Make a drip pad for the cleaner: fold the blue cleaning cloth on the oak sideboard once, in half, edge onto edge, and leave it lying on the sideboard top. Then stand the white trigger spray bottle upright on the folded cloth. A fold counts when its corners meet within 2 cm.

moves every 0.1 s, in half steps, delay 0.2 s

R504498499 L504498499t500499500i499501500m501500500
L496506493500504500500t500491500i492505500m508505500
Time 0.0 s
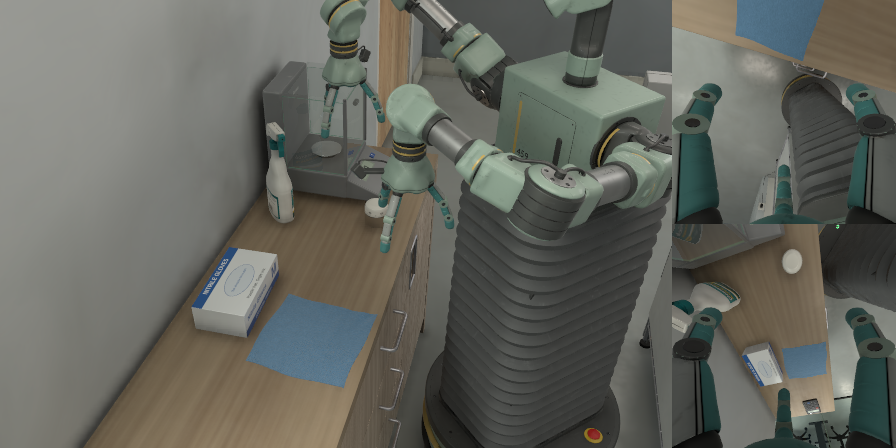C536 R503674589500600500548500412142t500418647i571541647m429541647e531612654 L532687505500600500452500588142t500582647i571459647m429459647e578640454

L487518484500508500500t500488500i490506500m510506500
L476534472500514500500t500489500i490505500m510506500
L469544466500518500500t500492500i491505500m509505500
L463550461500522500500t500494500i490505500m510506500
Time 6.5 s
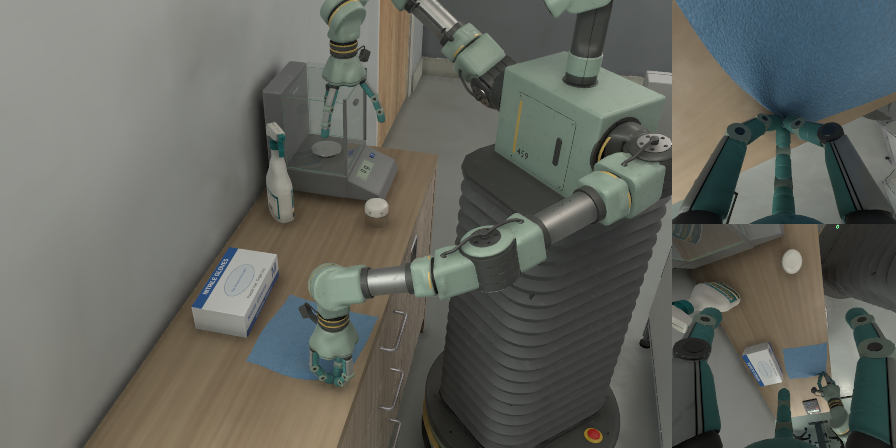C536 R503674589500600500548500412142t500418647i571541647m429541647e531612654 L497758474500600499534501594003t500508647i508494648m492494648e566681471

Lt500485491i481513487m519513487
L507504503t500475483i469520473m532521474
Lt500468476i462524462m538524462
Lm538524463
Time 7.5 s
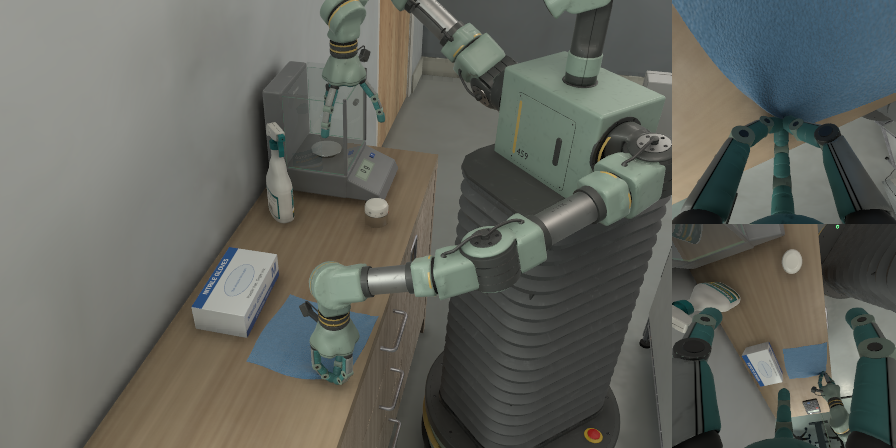C536 R503674589500600500548500412142t500418647i571541647m429541647e531612654 L497758475500600500534500594000t500506647i504495647m495493647e566681470

L520440537487500505500
L525434554483500506500
L530440569481500506500
L534450579481500508500
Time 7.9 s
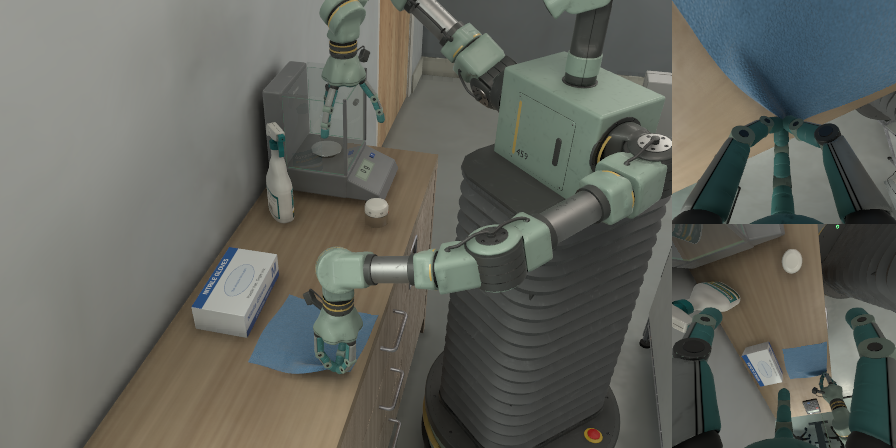C536 R503674589500600500548500412142t500418647i571541647m429541647e531612654 L499752479498600494534506594000t500506647i504495647m495493647e567677466

L536464585483500508500
L536474589483500506500
L539486590483500506500
L539494590481500506500
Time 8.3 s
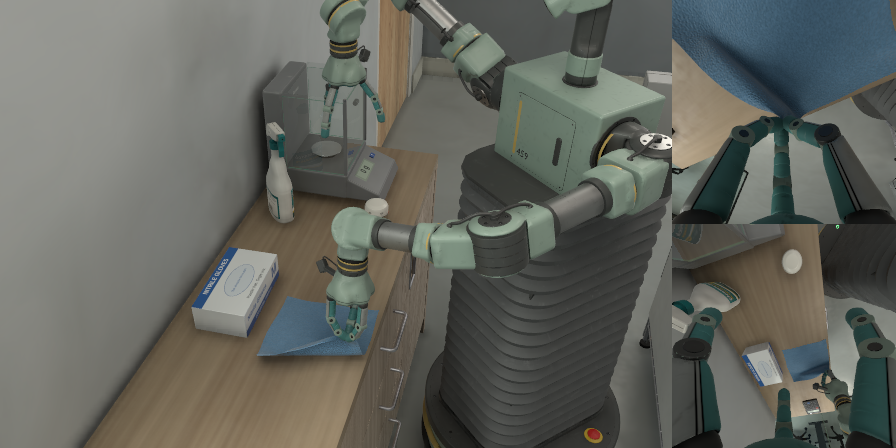C536 R503674589500600500548500412142t500418647i571541647m429541647e531612654 L504744492493598483534518592000t500507647i504495647m495493647e567668465

L539508590481500506500
L536518589481500506500e469516570
L533536581481500508500e473528569
L531550571483500508500i464520464
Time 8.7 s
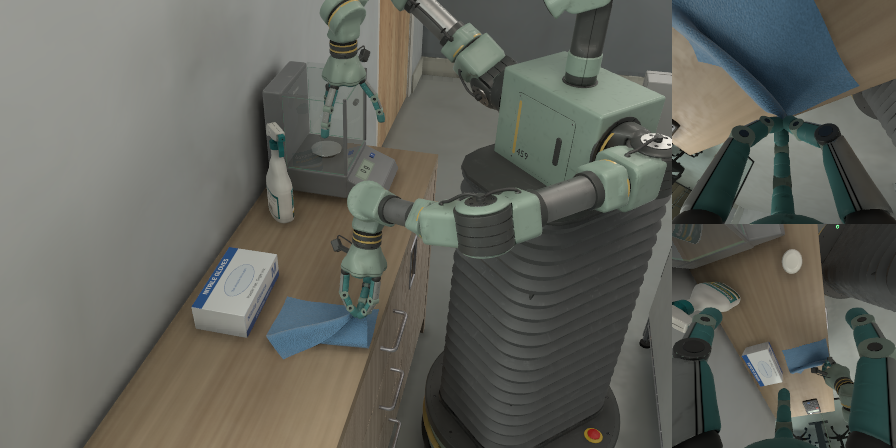C536 R503674589500600500548500412142t500418647i571541647m429541647e531612654 L511744508490595472533530590000t500506647i505495647m495494647e562665473

L523560552485500507500m535521465
L515554536487500505500
L510536518m535522464
Li464521464
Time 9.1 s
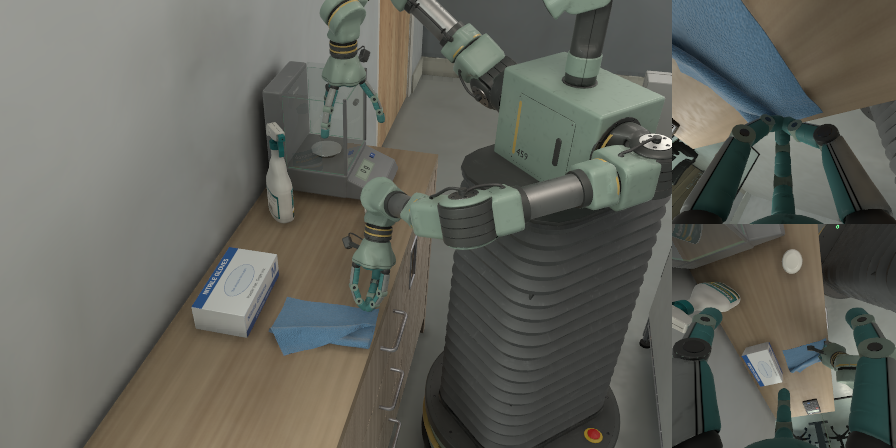C536 R503674589500600500548500412142t500418647i571541647m429541647e531612654 L515752519486592463531540586000t500504646i505497647m496496647e558671485

L504502501
Lt500472478i464520464m534522464
Lt500477483i469517472m529520472
Lt500483488i476513480m522516480
Lt500489493i483508488m514512488
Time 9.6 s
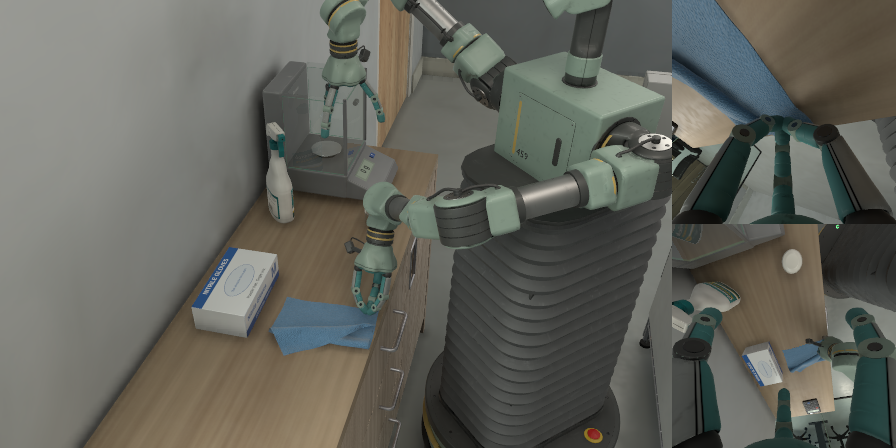C536 R503674589500600500548500412142t500418647i571541647m429541647e531612654 L516757521485590459531543585000t500504646i505497647m496495647e557674490

L500498498t500496497i492503495m506507495
Lt500498498i496500498m502504497
Lt500498498
Lm503504497
hold
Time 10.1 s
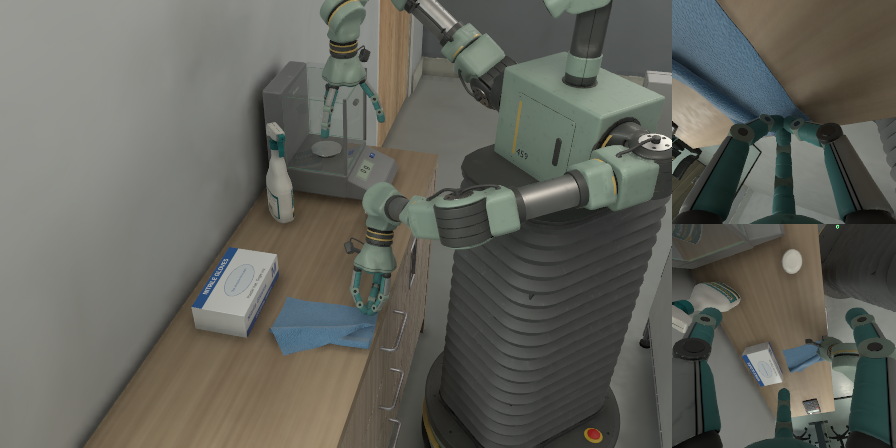C536 R503674589500600500548500412142t500418647i571541647m429541647e531612654 L515757521485590460531543585000t500507646i506496647m493496647e557674490

hold
L502468498509500496500t500499499i497500498m501503498
L500438492521500494500t500509500i506495500m493498500
L496412472533500489500t500519500i516489500m483492500
L494408448538500486500t500520500i518489500m482490500
L486426421542500485500m487492500
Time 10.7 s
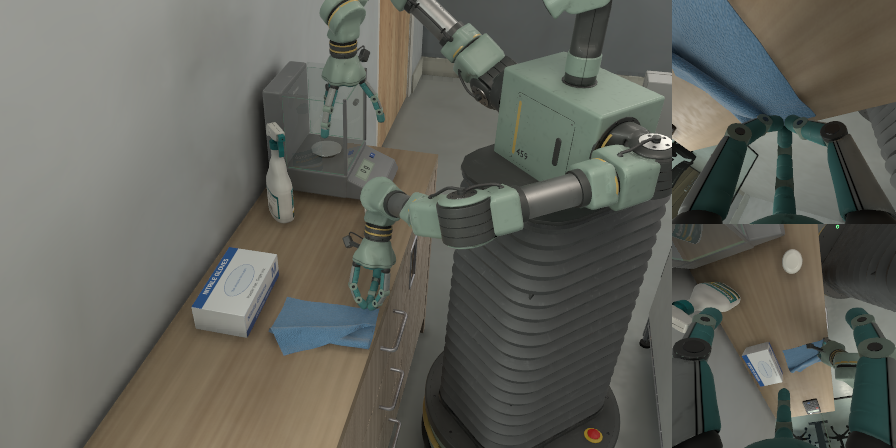C536 R503674590500600500548500412142t500418647i571541647m429541647e531612654 L515753521487592464532538587002t500510646i507495647m492496646e557671487

L482446404542500485500t500504500i506497500m494496500e551498400
L483468406536500487500m499498500
L486480423529500490500i500501500
L492488453517500494500
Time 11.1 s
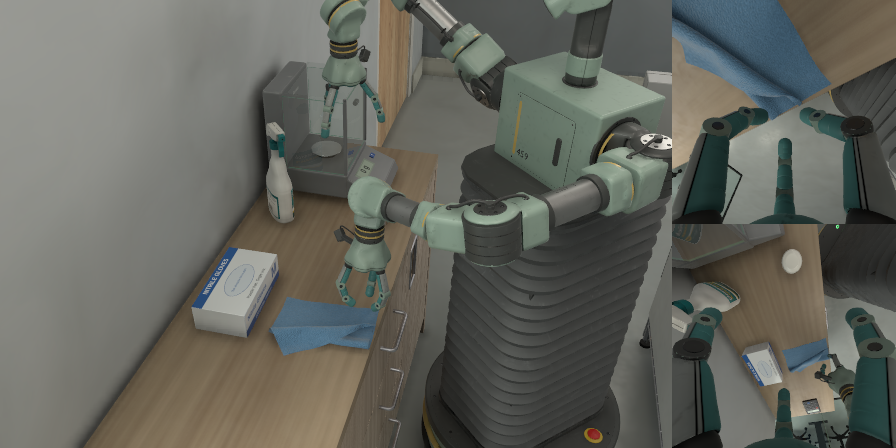C536 R503674589500600500548500412142t500418647i571541647m429541647e531612654 L513739508496599490534511593041t500529646i524485647m475487646e565665469

Lm501500500
Lt500499500
Li500501500
Lm501500500
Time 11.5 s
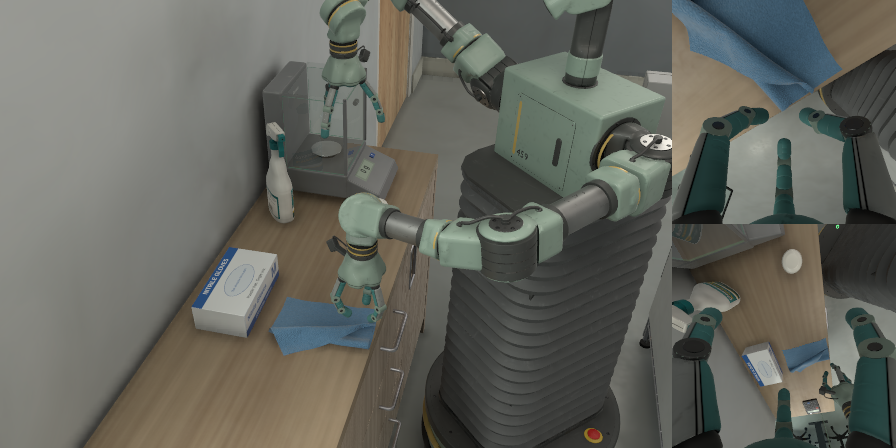C536 R503674589500600500548500412142t500418647i571541647m429541647e531612654 L511737500500600500534500594041t500528646i524485647m475486646e569667461

L502500500500498500500t500505500i504498500m496497500
L501510504500486500500
L498522509500470500500
L496528511500458500500
L496532511500454500500
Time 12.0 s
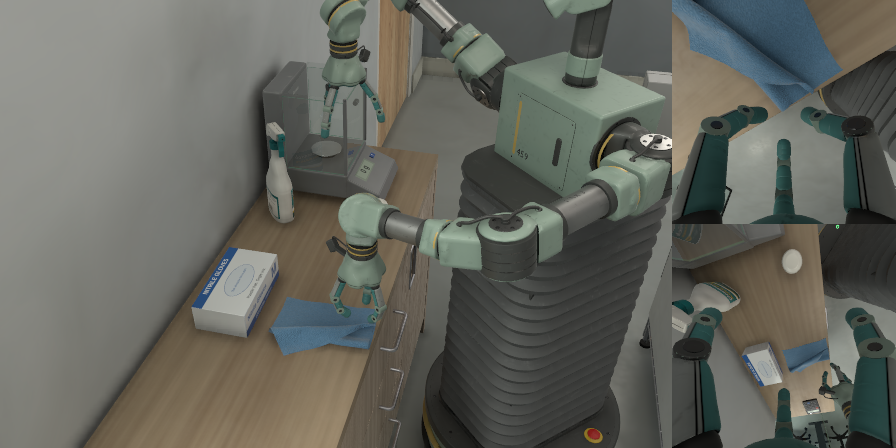C536 R503674589500600500548500412142t500418647i571541647m429541647e531612654 L511738500500600500532500595046t500531646i527484647m473484646e569667461

L496532511500454500500
L497532513500454500500
L496532511500454500500
L496530511500456502500
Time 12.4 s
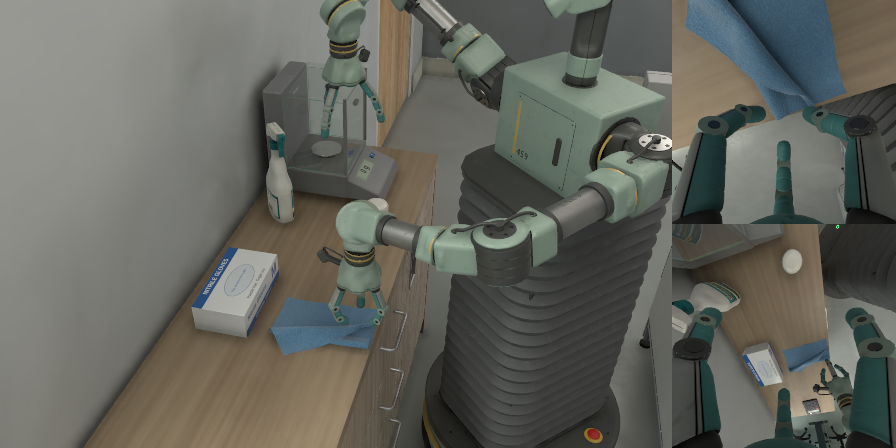C536 R503674589500600500548500412142t500418647i571541647m429541647e531612654 L510743502500600500510500599049t500533646i528484647m472484646e568672464

L496532511500456502500t500500501
L496528511500458502500
L500520508500470500500
hold
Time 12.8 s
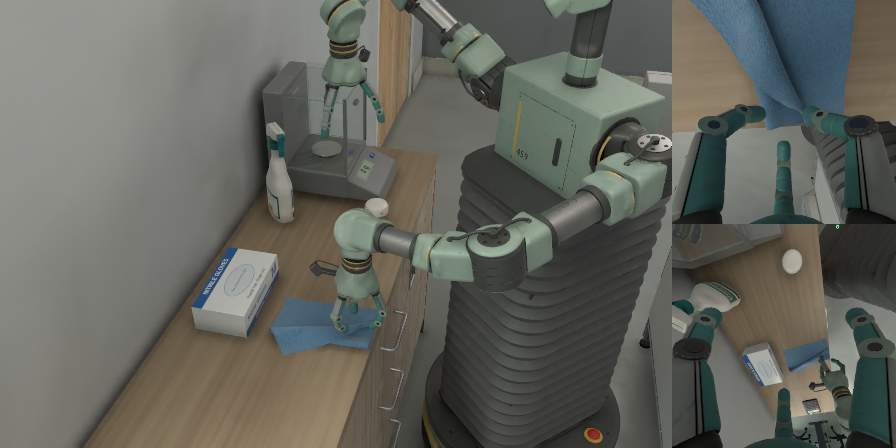C536 R503674589500600500548500412142t500418647i571541647m429541647e531612654 L508749504500600500479500598049t500533646i528484647m472483646e567677467

hold
hold
L502512502
L500526502
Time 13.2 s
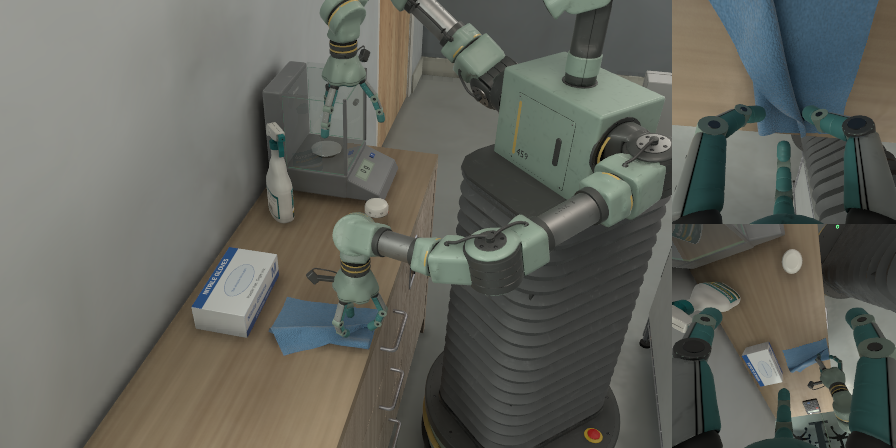C536 R503674589500600500548500412142t500418647i571541647m429541647e531612654 L508752505500600500466500594049t500533647i528484647m472483646e567680468

L500530502
L502520500
hold
L504502499
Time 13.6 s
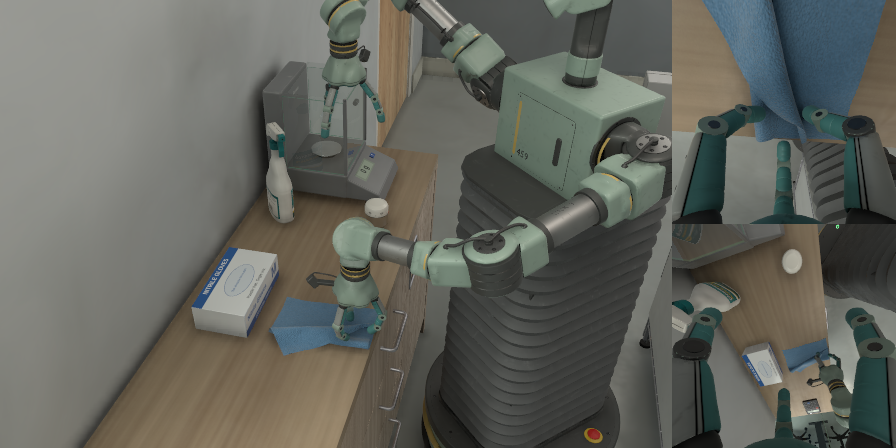C536 R503674589500600500548500412142t500418647i571541647m429541647e531612654 L508756506500600500466500594049t500533647i528484647m472483646e567682469

hold
hold
L500496502t500494500i496503500m504502500
L501496504
L499496506t500494500i496503500m504502500
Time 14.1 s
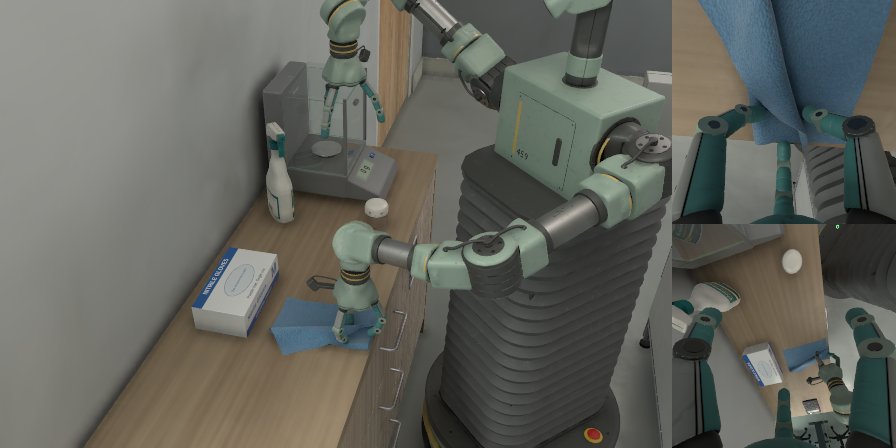C536 R503674589500600500548500412142t500418647i571541647m429541647e531612654 L508757505500600500467500594049t500533647i528484647m472483646e567683469

L501498506t500494500i495502500m504502500
L499498506t500494500i495502500m504502500
L501498506t500494500i495502500m504503500
L499498506t500494500i496503500m504503500
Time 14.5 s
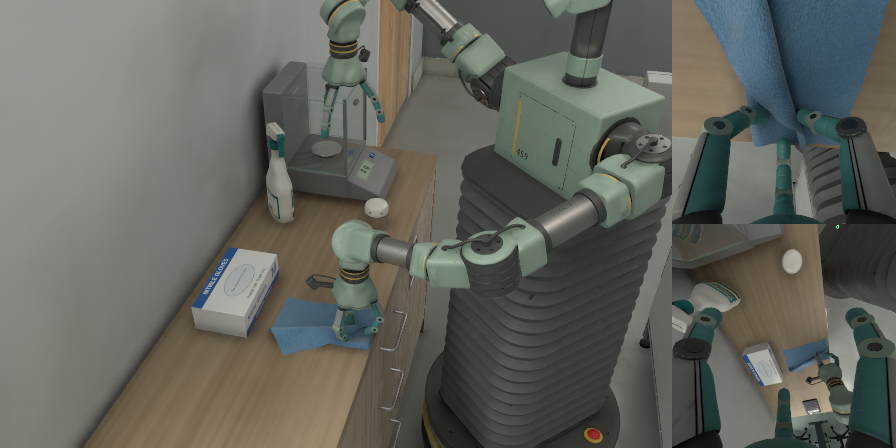C536 R503674589500600500548500412142t500418647i571541647m429541647e531612654 L507757506500600500467500594037t500525647i523487647m476486646e566683470

L502498508t500494500i496503500m504503500
L500498508t500494500i496503500m504502500
L502496508t500494500i495503500m504502500
L499496506t500494500i495503500m504502500
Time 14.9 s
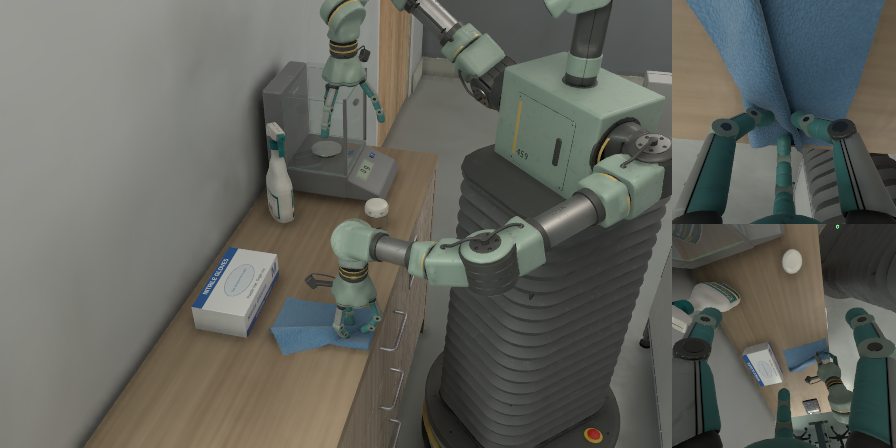C536 R503674589500600500548500412142t500418647i571541647m429541647e531612654 L507758508500600500467500594024t500517647i518490647m481489646e566683471

L501496506t500494499i495503499m504502500
L499498506t500494499i495503499m504502500
L501498506t500494500i495503500m504503500
L501498506m504503500
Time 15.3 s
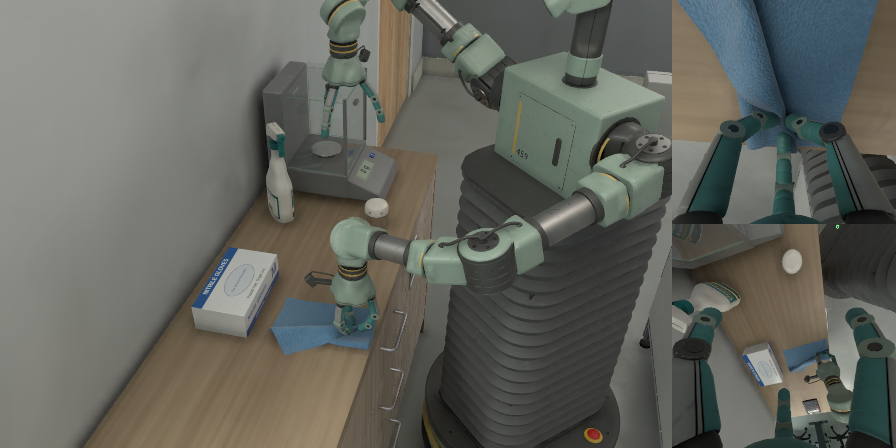C536 R503674589500600500548500412142t500418647i571541647m429541647e531612654 L506757509500600500467500594011t500510647i512493647m485491646e565683472

L501498506t500494500i495503500m504503500
Lt500494499i494504499m505503500
Lt500497498i493505498m506504499
Li497503498m507505499
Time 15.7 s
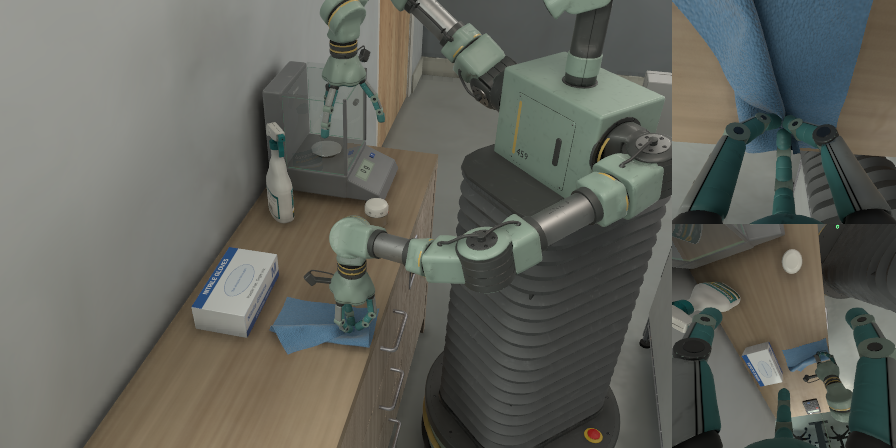C536 R503674589500600500548500412142t500418647i571541647m429541647e531612654 L506758510500600500467500594005t500506648i510494648m489493647e565683473

Lt500489494i489507493m510506494
Lt500477487i475514482m523514483
Lt500467478i465521468m534520468
Lt500466475i462523463m536523464
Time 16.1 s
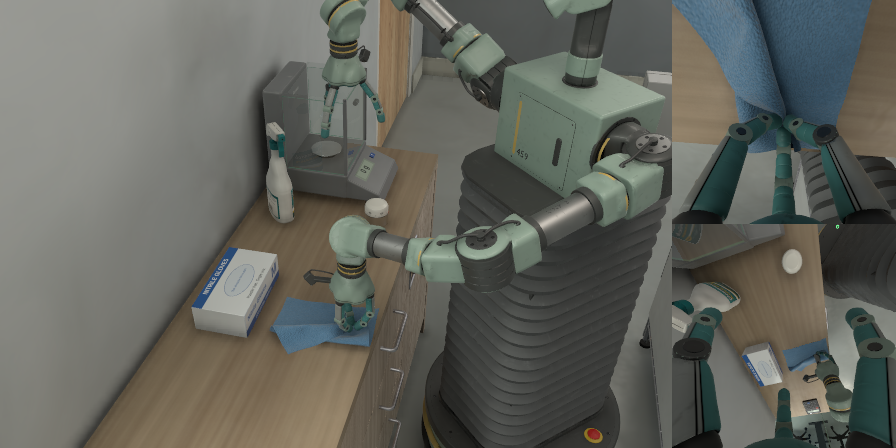C536 R503674589500600500548500412142t500418647i571541647m429541647e531612654 L506757510500600500466500594003t500507649i509495648m491494649e565683474

Lm536523464
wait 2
L505482505490504500500e493492514
L507468513482510502500
L510458529474514503500
L514462538470516502500
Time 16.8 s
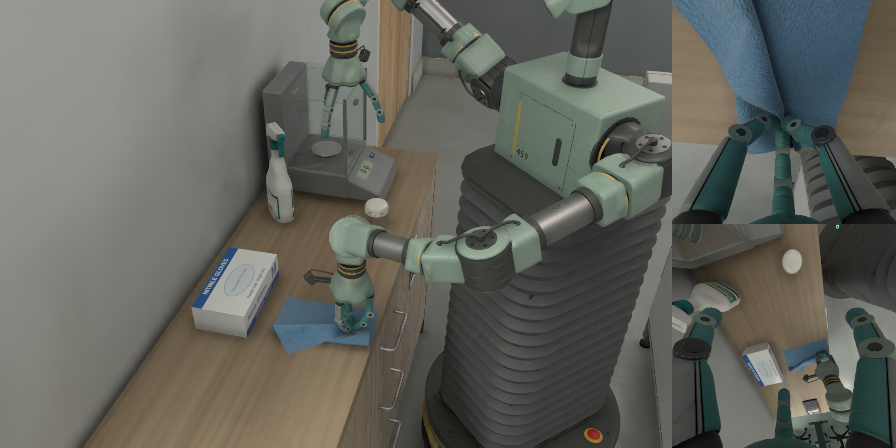C536 R503674589500600500548500412142t500418647i571541647m429541647e531612654 L506757510500600499467501594001t500505648i508493648m492493648e564683474

L518472547468518502500
L521486551468518502500
L521502551468518502500
L520516547468518502500
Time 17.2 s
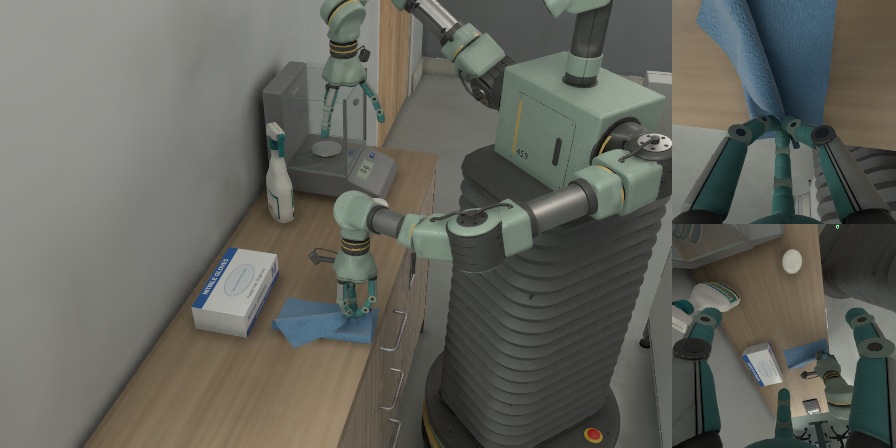C536 R503674589500600500548500412142t500418647i571541647m429541647e531612654 L507752515498599485474514596001t500504648i508493648m492493648e560676480

L516528538470518502500
L511534526474514501500
L507524513482510502500
L505512505m534523465
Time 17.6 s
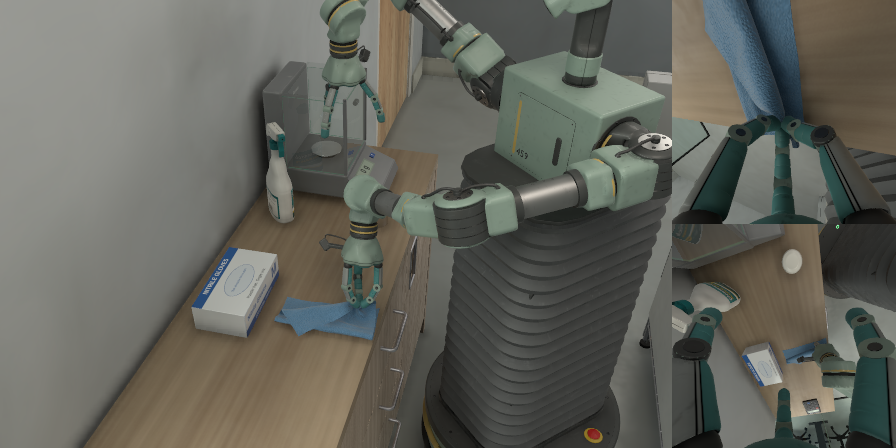C536 R503674589500600500548500412142t500418647i571541647m429541647e531612654 L511753524493593464486535593001t500504648i507493648m492493648e556674493

L504500499498502500500
hold
hold
R508492500t500504500i497498500m503498500 L502496498516500497500t500468476i464524464m533523466
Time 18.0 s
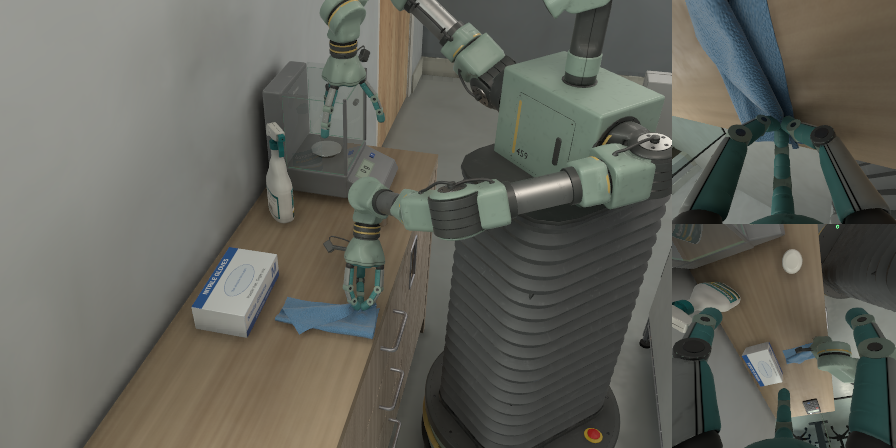C536 R503674589500600500548500412142t500418647i571541647m429541647e531612654 L511757525491590457490542590001t500504648i507492648m493493647e555676499

R515488503t500512500i490494500m510494500 L501496496529500494500t500480485i474518476m524517478
R521482504i490494500m510494500 L501496494541500492500t500505496i497505493m501504494
R523478503t500509499i491495499m509495499 L504496497545500491500t500519499i515494498m484494499
R525476503t500506500i491495500m509495500 L505498505547500490500t500524500i519491500m481492500
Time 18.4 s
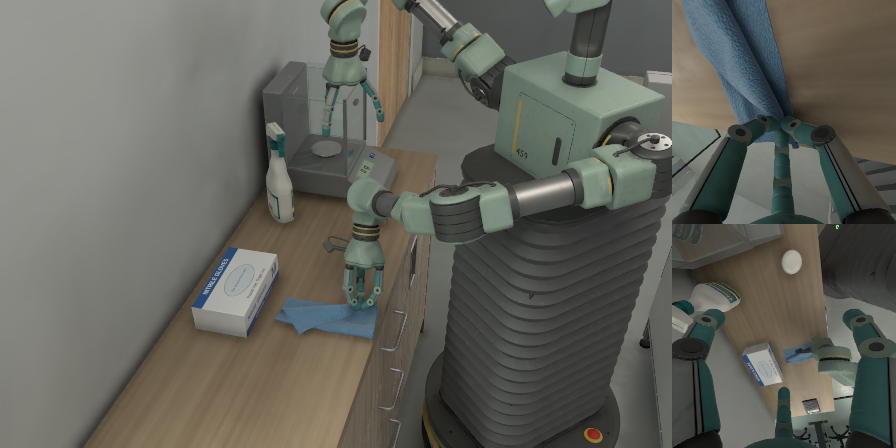C536 R504673590500600500548500412137t500424647i566538647m434538647e532612654 L511757525493593464491535593001t500504647i507492648m493493647e556676495

R527476505t500505500i490495500m510495500 L506500517545500493500t500521501i518490502m482491502
R530474506t500506500i490494500m510494500 L508500531534500495500t500509500i508496501m492496501
R530470508t500507500i490494500m510494500 L510494539522500496500t500502500
R532468508t500508500i490494500m510494500 L509468533t500499500e499502506
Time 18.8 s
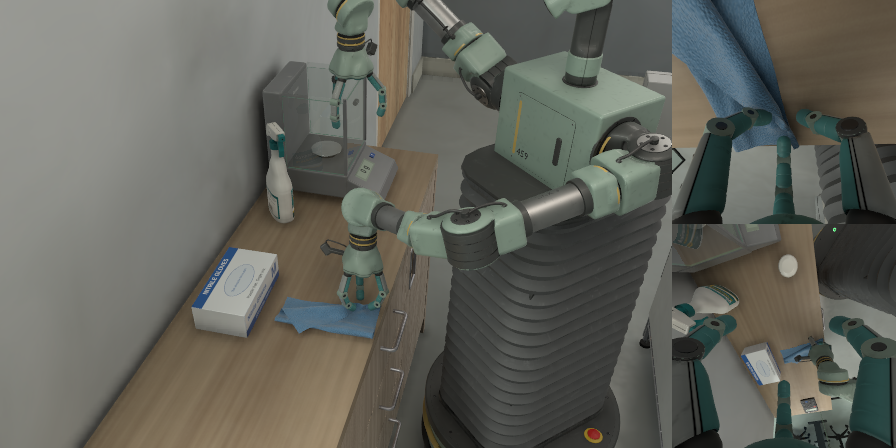C536 R507670590500600500548500412113t500434647i555532647m445532647e534610656 L511757526498599487492513599033t500525646i521488646m479488646e560681483

R534468507t500508500i490494500m510494500 L508438517e496476499
R534470505t500508500i490494500m510494500 L509406496m501500500e498446480
R534470505t500508500i490494500m510494500 L514388481e501428467
R534468505t500509500i489494500m511494500 L528386460
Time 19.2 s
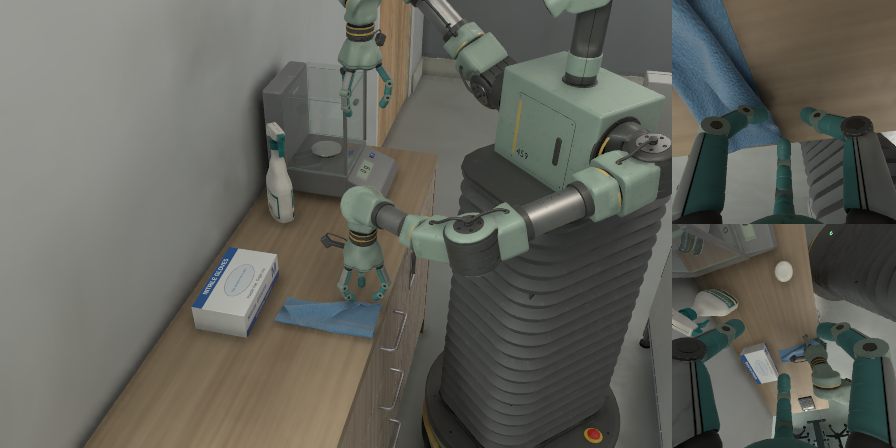C536 R513665592500600500548500412085t500444647i541524647m459524647e537609658 L512753533500600500492500600043t500530646i525485646m474485646e560682482

R534468505t500511500i490495500m510495500 L545398440
R534468505t500512500i495497500m505497500 L559422421
R534468505t500512500i497498500m503498500 L569442406
R534468505t500502499i498498499m502498499 L573458399
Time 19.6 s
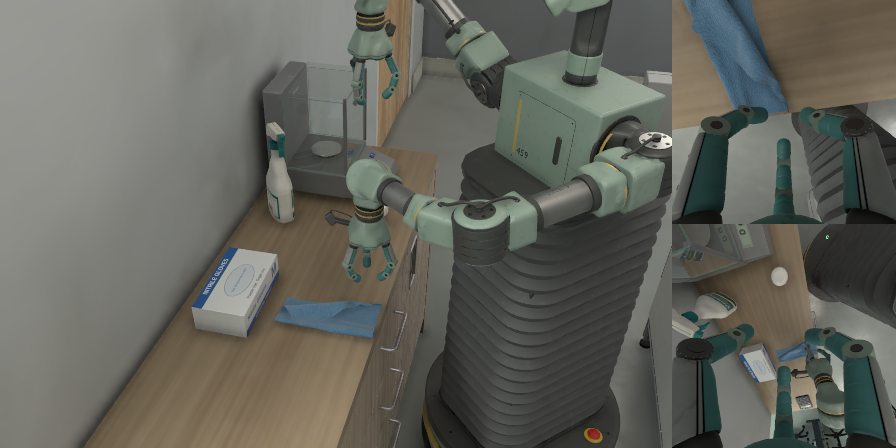C536 R518660593500600500548500412059t500455647i529517647m471517647e540606660 L516734527500600500492500600043t500529646i525485646m475485646e562669474

R534468507t500507498i488493496m512493496e513496505 L575464395
R534470507t500504500i499500500m501500500 L575468397
R532470508 L575468395
R530472506t500499501i503502501m497502501 L575468397
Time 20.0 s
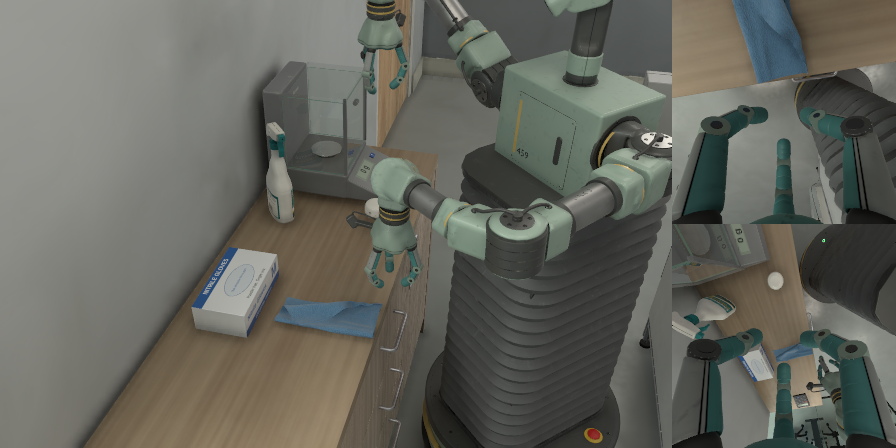C536 R523655594500600500548500412044t500465646i524513646m476513646e544605661 L528726510500600500492500600043t500529646i525485646m475485646e573662456

R530474506t500502500i503501500m497501500 L577468395e600484418
R527476505t500502500i502501500m498501500 L577468397
R525478503 L577468395
R521480504 L575468397
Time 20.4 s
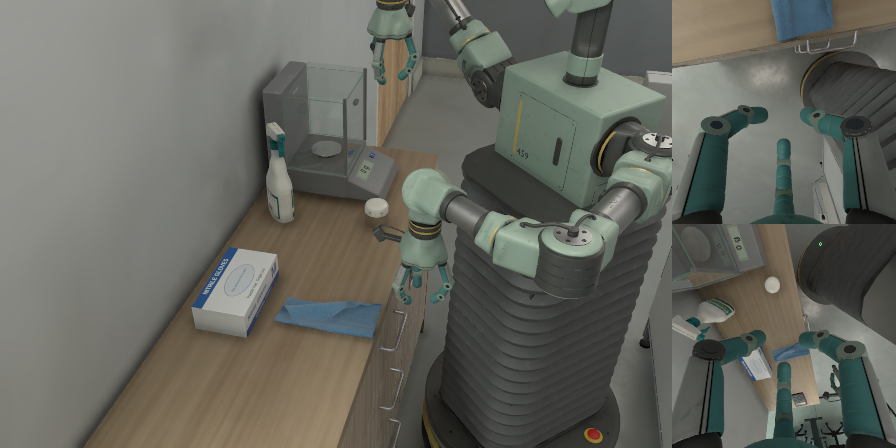C536 R528650595500600500548500412043t500468647i524514646m476514646e547604662 L541720492500600500492500600043t500529646i525485646m475485646e589658440

R519482504 L573470397
R517484503 L565472409
R515486503 L556476423
L537484452
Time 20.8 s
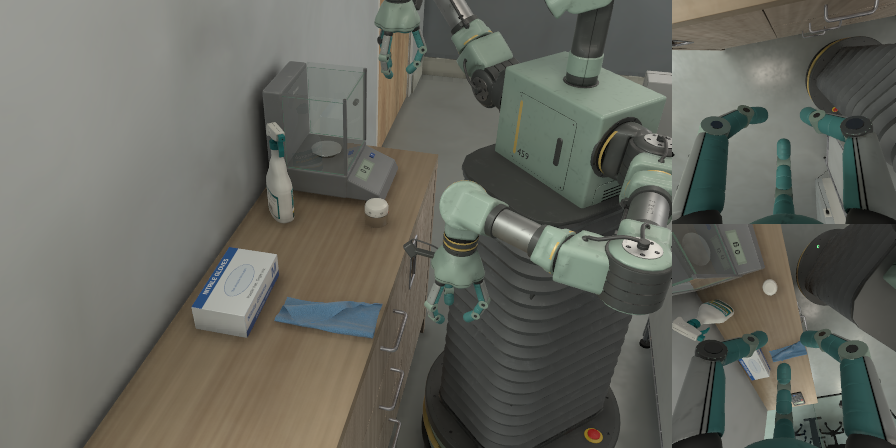C536 R532647596500600500548500412044t500470646i526515646m474515646e549603663 L554715473500600500492500600043t500529646i525485646m475485646e609655429

hold
hold
R500498502
hold
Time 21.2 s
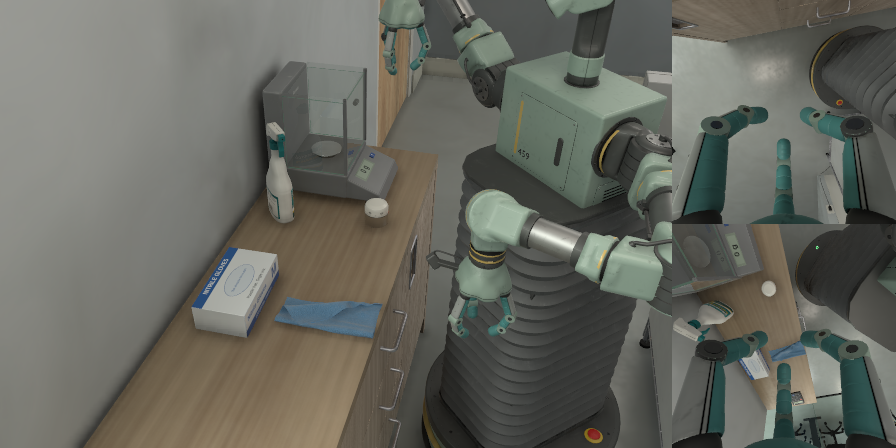C536 R534646596500600500548500412044t500470646i526515646m474515646e550602663 L561712463500600500492500600043t500529646i525485646m475485646e620653425

hold
hold
R504496501
R506496501
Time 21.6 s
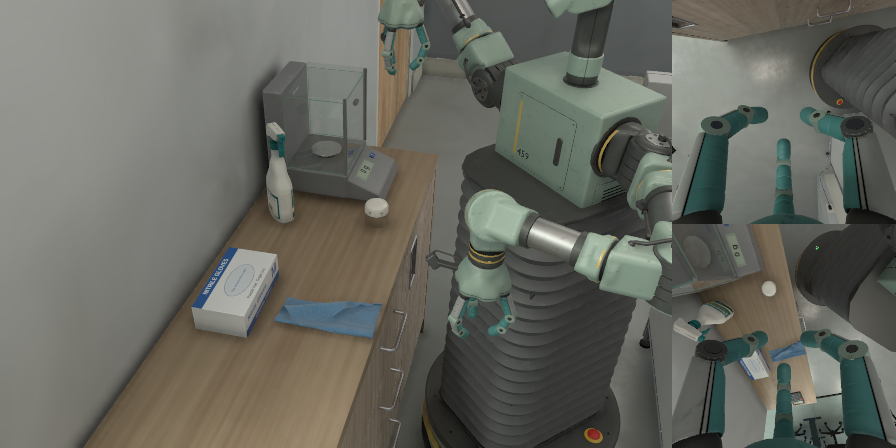C536 R533646596500600500548500412044t500470646i526515646m474515646e550602663 L561712463500600500492500600043t500529646i525485646m475485646e620653425

hold
R504496501
hold
hold
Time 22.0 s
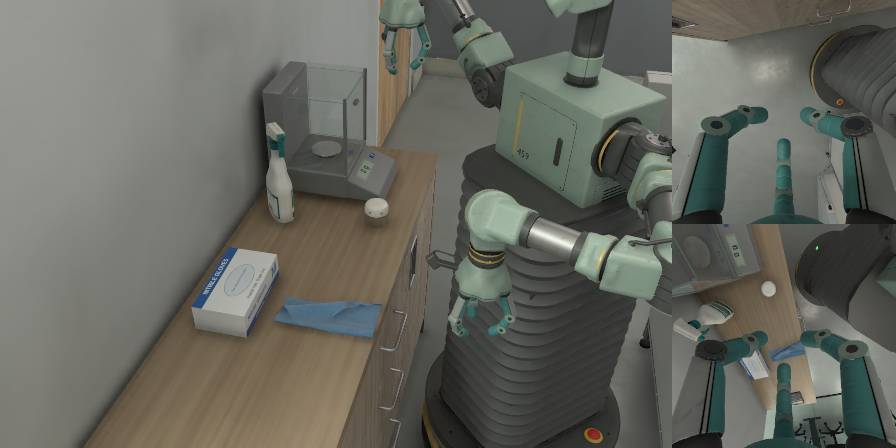C536 R534645596500600500548500412044t500470646i526515646m474515646e551602663 L561712463500600500492500600043t500529646i525485646m475485646e620653425

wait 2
R502498502
R501498506
R502498510498502500500
R501500514496502501500
R500500518496502501500e509508516
R498502521496502501500e514508520
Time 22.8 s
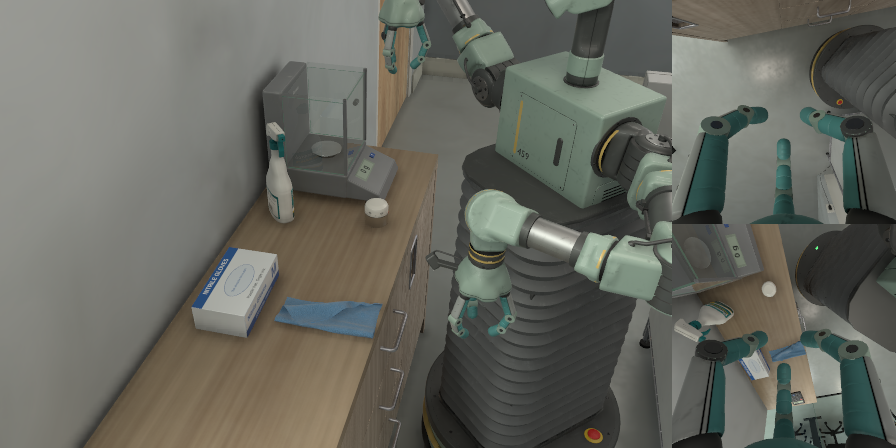C536 R534645597500600500548500412044t500470646i526515646m474515646e551602664 L561712463500600500492500600043t500529646i525485646m475485646e620653425

R497502525494502501500e519510521
R497502527492504502500e518516527
R496504531492504502500e519520531
R497506535492502502500e521524532
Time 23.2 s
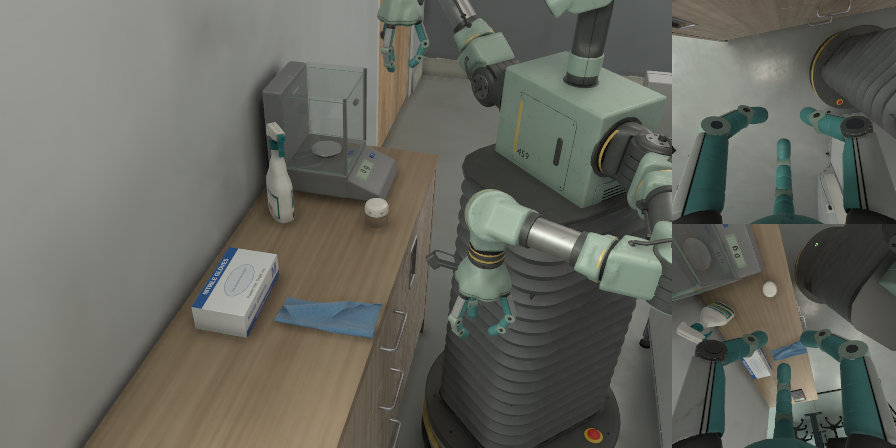C536 R533646600500600497547497412044t500470646i526515646m474515646e553604668 L561712463500600500492500600043t500529646i525485646m475485646e620653425

R497510537490502500500e521528534
R497512537488502500500e522534538
R497514537487500498500e522536538
R497518537487498498500e520542539
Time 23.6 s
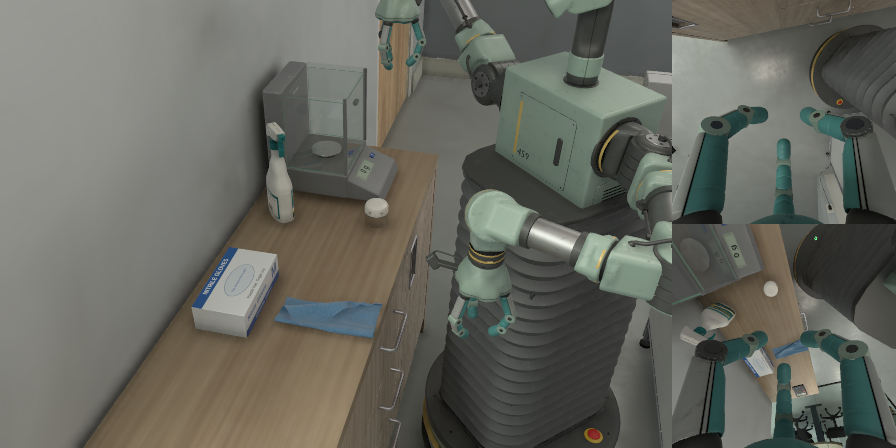C536 R532648607499600490545492411044t500470646i526515646m474515646e557609674 L561712463500600500492500600043t500529646i525485646m475485646e620653425

R499522535485498499500e518548539
R499526533484496499500e516552538
R500528529484494499500e514556538
R499532525484492499500e509558533
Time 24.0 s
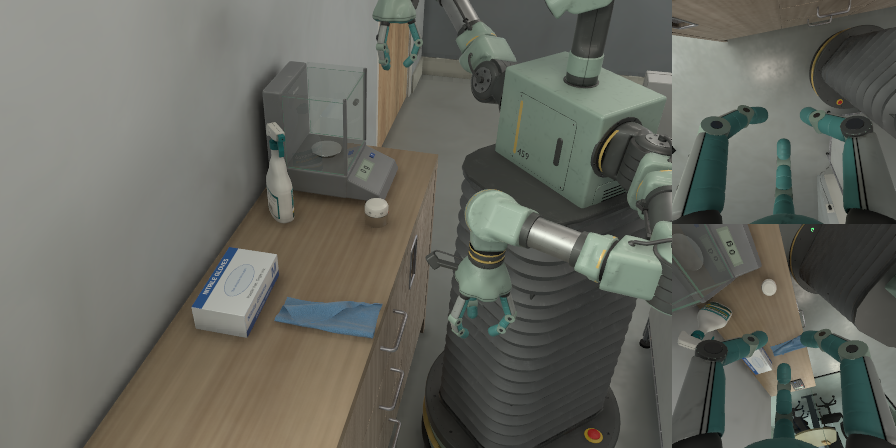C536 R531651612500599483545485412044t500470646i526515646m474515646e561617681 L561712463500600500492500600043t500529646i525485646m475485646e620653425

R500534520483490497500e504562530
R499538515481488498500e499566527
R499540506481484498500e492568522
R500540498482480500500
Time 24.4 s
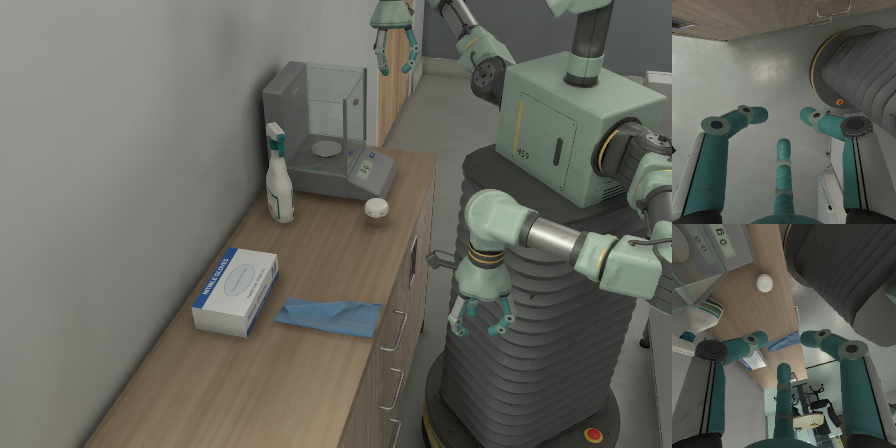C536 R531657617503596471550474417044t500470646i526515646m474515646e563628688 L561712463500600500492500600043t500529646i525485646m475485646e620653425

R500540492482478500500
R501538484482476502500e473568508
R501538477484472501500e466566503
R502536469484470503500e454566493
